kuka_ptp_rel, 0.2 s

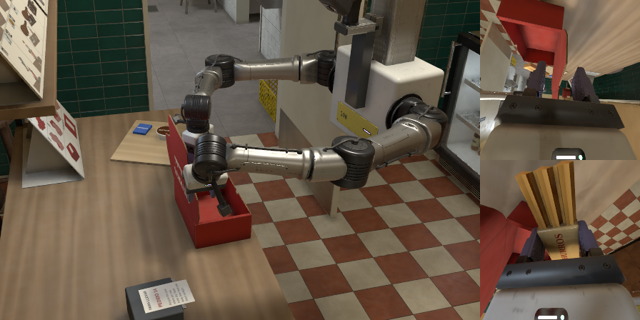R joints 86 32 -85 92 87 -94 -62, 565 -141 118, 0 -1 -100, -85 -53 0, 57. L joints 97 25 -90 47 122 -88 -73, 691 185 230, -6 -50 -86, 99 -12 0, 46. Torso joints 316. Base. Camera 1130 1274 1022, -38 -77 -51, -90 44 2

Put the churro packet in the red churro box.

R: PTP_REL {A1 0.29, A2 -6.37, A3 -0.46, A4 -4.82, A5 -0.17, A6 0.56, A7 5.55}
R: GRIP(50.9)
L: PTP_REL {A1 -0.11, A2 0.06, A3 -0.01, A4 0.18, A5 -0.02, A6 0.15, A7 0.05}
SET_torso({t1 1.2})
